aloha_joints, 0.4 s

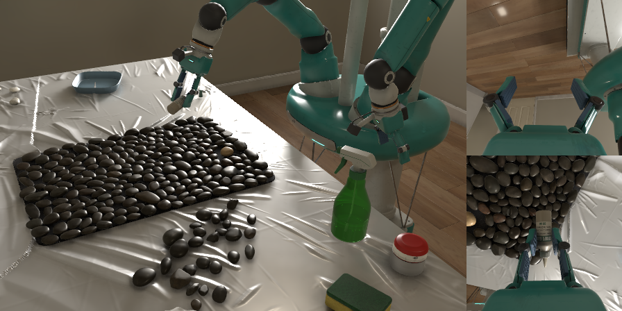R joints -28 54 57 -33 59 5, 661 18 859, 41 1 -91, 50 -84 22, 27. L joints 28 2 133 -37 58 -15, 227 391 772, -33 9 -94, -26 -97 0, 96. Torso joints 371. Camera 1142 1196 1404, -42 -76 -49, -88 47 2
[0.483, 0.041, 2.323, -0.652, 1.007, -0.262, 1.00, -0.480, 0.943, 1.000, -0.568, 1.028, 0.085, 0.28, 0.371]

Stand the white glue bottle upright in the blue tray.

[0.483, 0.041, 2.323, -0.653, 1.007, -0.261, 1.00, -0.409, 0.914, 0.978, -0.633, 1.180, -0.227, 0.23, 0.371]
